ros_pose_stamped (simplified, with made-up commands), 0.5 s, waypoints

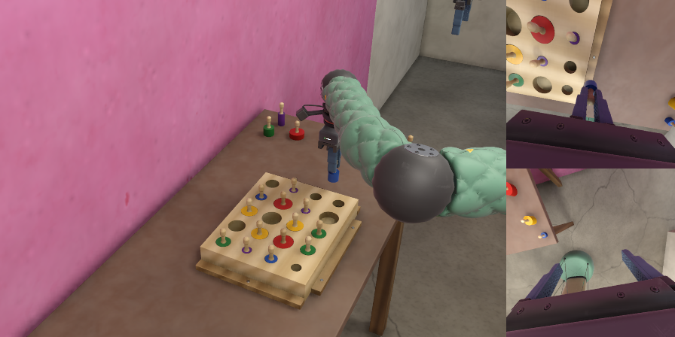R 635 -276 317, 0 0 -100, 14 -99 0, 110. L 705 304 123, 0 0 -100, 13 -99 0, 13. Camera 157 1380 942, 49 -66 -57, -81 -59 -1
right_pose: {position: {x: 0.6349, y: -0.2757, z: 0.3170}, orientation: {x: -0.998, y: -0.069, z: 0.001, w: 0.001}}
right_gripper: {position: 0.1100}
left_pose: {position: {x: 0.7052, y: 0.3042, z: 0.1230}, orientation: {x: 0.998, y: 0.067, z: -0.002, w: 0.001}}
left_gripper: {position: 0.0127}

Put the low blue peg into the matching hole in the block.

right_pose: {position: {x: 0.6353, y: -0.2751, z: 0.3170}, orientation: {x: -0.998, y: -0.069, z: 0.001, w: 0.001}}
left_pose: {position: {x: 0.7200, y: 0.3600, z: 0.1024}, orientation: {x: 0.998, y: 0.068, z: -0.001, w: -0.001}}
left_gripper: {position: 0.0000}
